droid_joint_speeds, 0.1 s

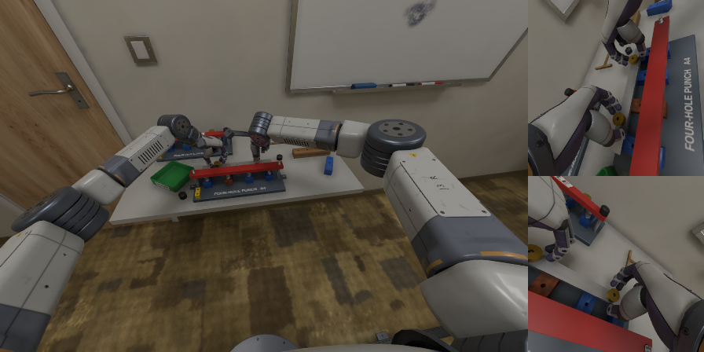R joints 90 19 -99 71 59 -63 67, 715 -77 57, 0 0 -100, 100 -8 0, 33, tips 15 23 124, 24 71 125, 7 71 125, -10 40 66, -21 39 59. L joints 74 21 -66 58 79 -62 -20, 716 83 56, 0 1 -100, -64 77 1, 33, tips 15 -23 124, 24 -71 125, 6 -71 125, -10 -40 66, -21 -39 59. Torso joints 557. Base. Head -9 44. Camera 131 -13 517, 72 -12 -69, -16 -99 0

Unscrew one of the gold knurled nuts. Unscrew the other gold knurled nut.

[0.08, -0.44, -0.20, -0.43, 0.09, -0.70, 1.18, 0.75, 0.000, 0.000, 0.000, 0.000, 0.000, 0.000, 0.000, 0.000, 0.000, 0.000, 0.000, 0.000, 0.000, 0.000, 0.000, 0.23, -0.55, 0.22, -1.36, 0.70, -0.79, -2.22, 0.73, 0.000, 0.000, 0.000, 0.000, 0.000, 0.000, 0.000, 0.000, 0.000, 0.000, 0.000, 0.000, 0.000, 0.000, 0.000, -0.003, 0.000, 0.000, 0.00, 0.00, 0.00]
